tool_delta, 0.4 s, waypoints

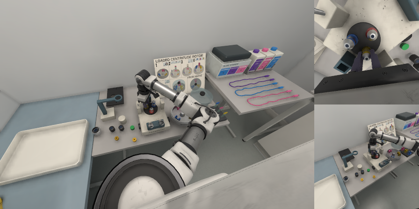R -75 576 476, 0 100 0, -32 0 -95, 22. Base. Head -17 50. Camera 1450, 0 77 64, 100 0 0

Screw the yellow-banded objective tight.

R500500500500500500515 B500500500 E501500
